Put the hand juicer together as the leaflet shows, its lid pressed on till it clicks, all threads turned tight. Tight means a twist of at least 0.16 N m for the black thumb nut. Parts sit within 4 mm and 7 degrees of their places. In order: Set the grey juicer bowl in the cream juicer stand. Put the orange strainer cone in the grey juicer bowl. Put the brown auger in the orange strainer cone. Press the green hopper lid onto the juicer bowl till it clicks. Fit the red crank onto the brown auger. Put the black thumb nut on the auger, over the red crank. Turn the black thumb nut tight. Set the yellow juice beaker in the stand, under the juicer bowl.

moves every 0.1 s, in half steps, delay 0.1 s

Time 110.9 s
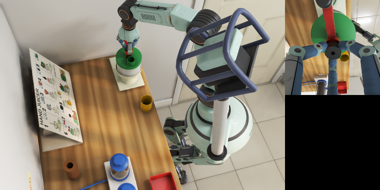C560 R495825506499600501593501463027t500480646i519511646m480511646e564736459

R502494499500486500500t500498500i502501500m498501500
R500496500500474500500t500496500i503502500m497502500
R500500500500450500500i503502499m497502499
R500500500500422500500i502502500
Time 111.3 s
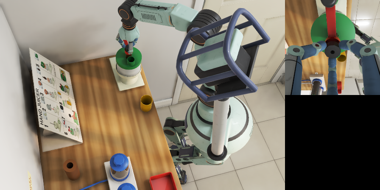C560 R495825506499600501598501479033t500477646i521512647m478513647e564736459

R500500500500402500500t500497500i502501500m500501500
R500500500500390500500
R500500500500384500500
R500500500500382500500
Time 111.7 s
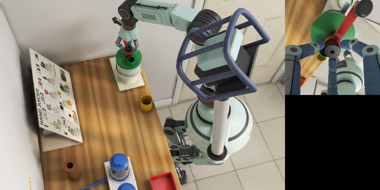C560 R495825506499600500591501542038t500474646i523513646m477514646e564736459

R500502500500382500500
R500502500498380501500
R500500500498382501500
R500500500500380500500
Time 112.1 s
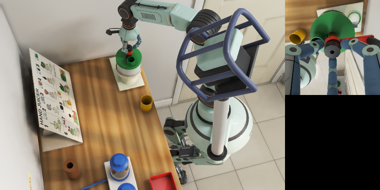C560 R495825506499600499525501597038t500473646i523513646m477514646e564736460

R502500499500380500500m499500500
R502500499500382500500
R500500500500384500500
R500500500500380500500
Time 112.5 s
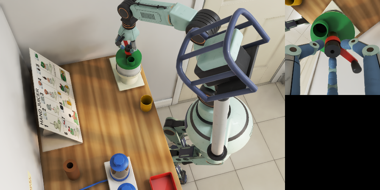C560 R495825506500600499440501580038t500473646i523513646m476514646e563736460

R500500500500382500500
R500500500500384500500
R500500500500382500500
R500500500500380500500
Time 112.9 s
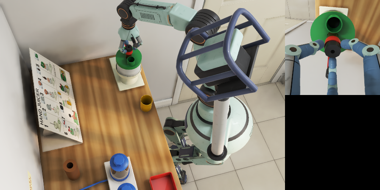C560 R495825506501600499400501503038t500473646i523513646m476514646e563736460

R499500498500382500500
R499500498500382500500
R500500500500380500500
R500500500500382500500
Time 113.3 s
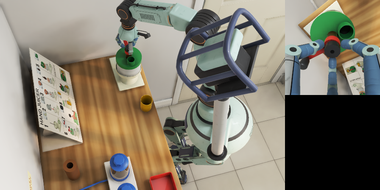C560 R495825506501600501444501417038t500473646i523513646m476514646e563736460

R500500500500380500500
R502500499500382500500
R502500499500386500500
R500500500500394500500
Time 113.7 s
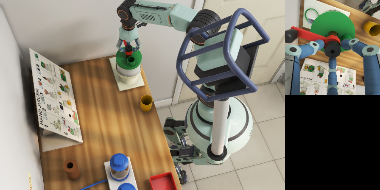C560 R495825506501600502519501402038t500473646i523513646m476514646e564736459

R500500500500420500500
R500500500500462500500
hold
hold
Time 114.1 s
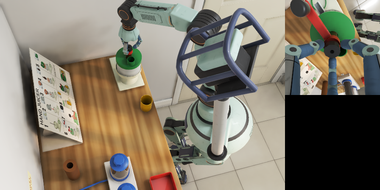C560 R495825506500600502570501428038t500473646i523513646m476514646e564736459

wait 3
R498502501
hold
R500502500
hold
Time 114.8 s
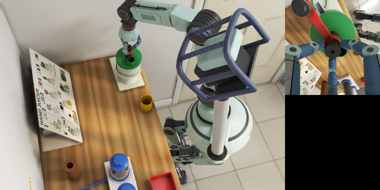C560 R495825506500600502569501428038t500473646i523513646m476514646e564736459

hold
R500500500500502500500t500505500i496498500m504498500
R500500500500508500500
R500500500500520500500t500505500i496498500m504498500
R500500500500538500500i496498500m504497500
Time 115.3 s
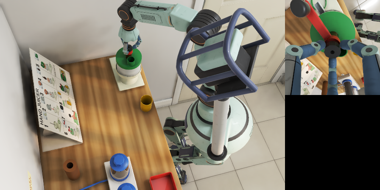C560 R495825506500600502567501426032t500477647i521512646m479513647e564736459

R500500500500564500500t500499500i500501500m504497500
R500500500500590500500t500502499i498500499m501499499
R500500500500606500500t500508497i491496496m507495496
R501500502500614500500t500514494i484491492m514491492
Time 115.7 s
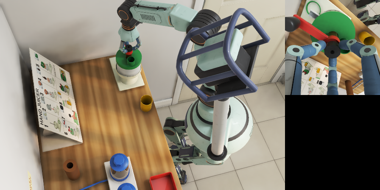C560 R495825506500600501517501402030t500477647i520511646m481512647e564736459

R501500502500618500500t500517492i481489490m517488490
R500500500500618500500t500516493
R500500500499620498500
R501500502499620498500
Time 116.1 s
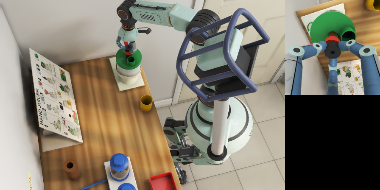C560 R495825506501600501444501417026t500479646i518510646m482512646e563736460

R501500502500618500500
R501500502500618500500
R501500502500618500500
R501500502500620500500
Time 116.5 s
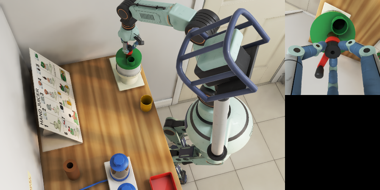C560 R495826506501600499400501503026t500479646i519510646m483512646e563736460

R503500501502620499500m515486491
R503500501502618499500
R503500501500620500500
R503500501500618500500
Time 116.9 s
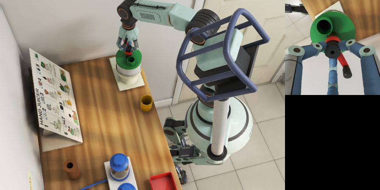C560 R495826506500600499440501580026t500479646i519510646m482512646e563736460

R502500499500618500500
R502500499500616500500
R502500499500618500500
R502500499500618500500
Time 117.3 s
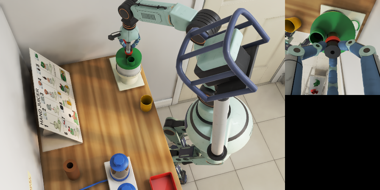C560 R495826506499600499514501599026t500479646i519510646m483512646e564736460

R502500499500620500500
R502500499500620500500
R500500500499620498500
R500500500499618498500m514486491
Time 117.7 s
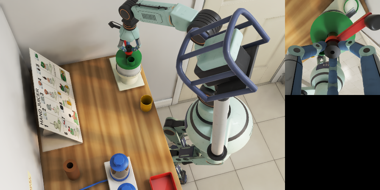C560 R495826506498600500591502541026t500479646i518510646m482511646e564736459

R500500500502612499500
R499500498502600499500
R499500498500560500500i484490491m515486491
hold
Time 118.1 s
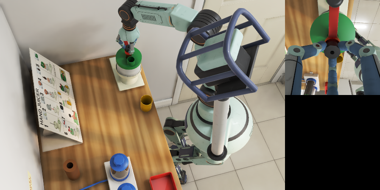C560 R495826506499600502594501467026t500479646i518510646m482511646e564736459

R500500500500504500500
hold
hold
R499500498500496500500t500512495i488492494m512490494
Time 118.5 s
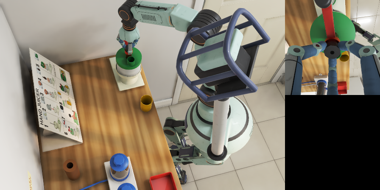C560 R495826506499600502593502463026t500479646i518510646m482511646e564736459

R499500498500492500500t500504498i496497498m504496498
R500500500500480500500t500499500i501500500m499500500
R500500500500462500500t500497500i503501500m497502500
R500500500500436500500t500497500i503502500m497502500
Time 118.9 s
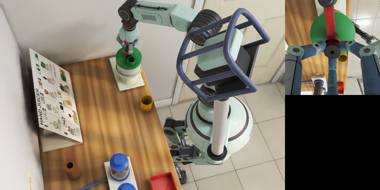C560 R495826506499600501597502474030t500477647i519511646m480511646e564736459

R500500500500410500500
R500500500500394500500
R500500500500386500500t500499500i501500500
R500500500500382500500t500499500i502501500m499501500
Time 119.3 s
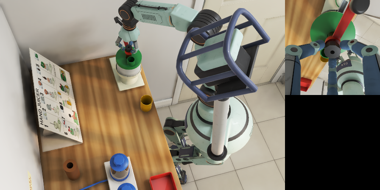C560 R495826506498600501591501542035t500474647i522513646m478513646e564736459

R500500500500380500500t500499500
R498500501500382500500
R498500501500380500500
R500500500500384500500
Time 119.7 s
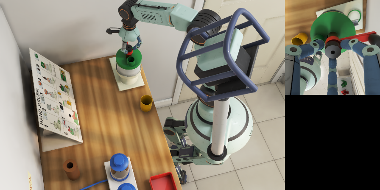C560 R495826506499600499524501597038t500473647i523513646m477514646e564736460

R500500500500382500500
R500500500500382500500
R500500500500388500500
R500500500499416498500
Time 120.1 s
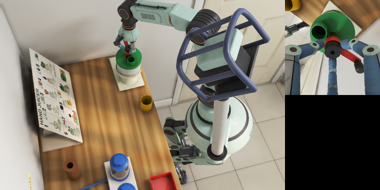C560 R495826505500600499449501586038t500473647i523513646m477514646e564736460

R500500500499448498500
R500502500500476500500
hold
R500500500
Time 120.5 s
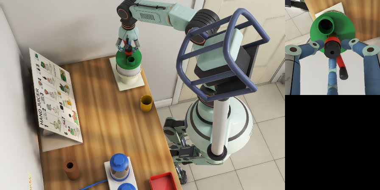C560 R495826506501600499417501556038t500473647i523513646m477514646e563736460

hold
Rt500505500i497498500m504498500
R500500500500502500500
R500500500500508500500t500505500i497498500m504498500
R500500500500520500500t500505500i497498500m504497500
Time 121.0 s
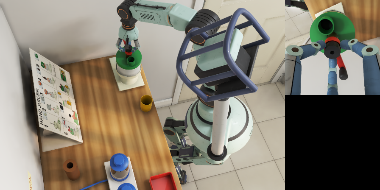C560 R495826506501600499418501557032t500477647i521512646m480512646e563736460

R500500500500538500500t500500499i497498501m499500500
R500500500500566500500t500502499i499500500m501499499
R500500500500588500500t500508497i493497497m508495496
R500500500500606500500t500513495i486493493m515491493
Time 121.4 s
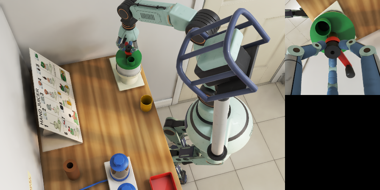C560 R495826506500600499437501578031t500477647i520511647m480512647e563736460

R498500501500616500500t500517493i482490490m519487490
R499500503500618500500
R501498502500614500500i483492491m517486490
R500498500500590500500
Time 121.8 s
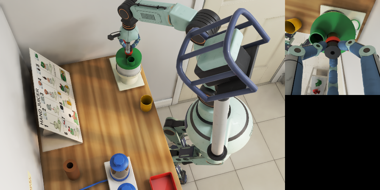C560 R495826506499600499527501596026t500479647i519509646m483513646e564736460

R500498500500562500500
R500498500500548500500t500513494i485494493m514487492
R500498500502544499500t500511495i488495494m511489494
R500498500502542499500
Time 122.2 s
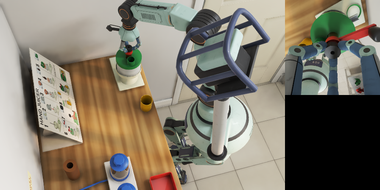C560 R495826506499600499568502573026t500479647i518510646m482512646e564736460

R500498500500540500500
R501498502500542500500
R501500502500542500500
R500500500500540500500
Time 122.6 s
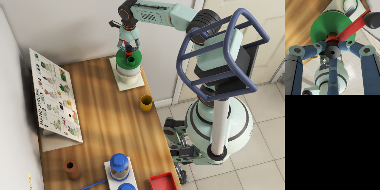C560 R495826506499600500588501548027t500479647i519510646m482512646e564736460

R500498500500540500500t500513494i486495493m513487492
R500498500502542499500t500514494i483495492m514485491
R500498500502542499500t500515493i481494491m515483490
R501498502500542500500
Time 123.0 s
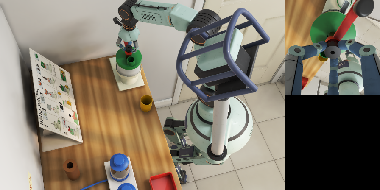C560 R495826506499600501598501520026t500480646i519509646m483514646e564736459

R501498502500540500500i480495491m514482490
R500498500500530500500i480497491m513481490
R500498500500520500500
R500498500500516500500
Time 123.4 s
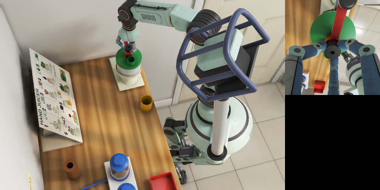C560 R495826506499600501600501495026t500480646i520508646m484514646e564736459

R500498500500516500500i479498491m512479490
R500500500500494500500
hold
Ri478500491m512478490
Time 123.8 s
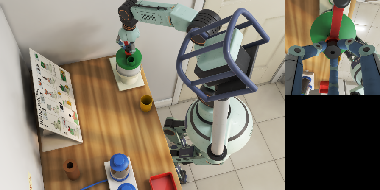C560 R495826506499600501600501492026t500480646i520507646m483514646e564736459

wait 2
R500498500t500508497i490498496m508491496
Rt500499500i500499500m501500500
R500498500t500498500i502501500m498501500
R500496500t500496500i503503500m496501500
R500484500t500490500i508507500m490503500
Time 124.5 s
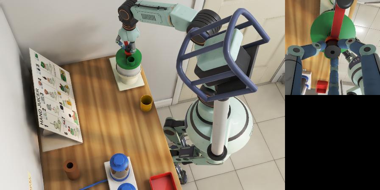C560 R495825506499600500600501494032t500477647i522509646m481515647e564736459

R500472500501502502500t500478500i518513501m479509500
R502460499506500510500t500472500i523516501m475512500
R504452499512500519500m481509500
R504456499517500526500
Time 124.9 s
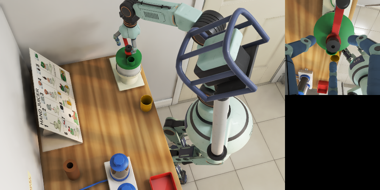C560 R495819506494600504600507493079t500452647i541522647m460525647e567735457

R504466499519500531500
R504474499518500527500
R502480499512500519500
R499488498506500510500
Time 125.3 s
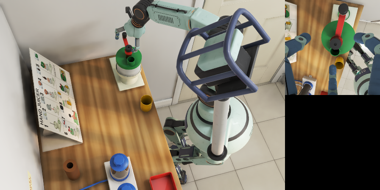C560 R495811506472595517596529496092t500446647i547526647m454527647e582732447

hold
R500500500
hold
hold
B495498501
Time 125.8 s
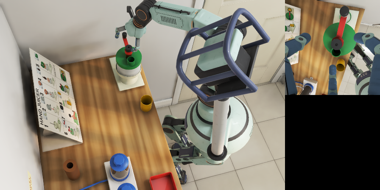C560 R495810506471594518595530496092t500446647i547526647m454527647e583731447

B487494503
B477489505
B469485506
B461482508
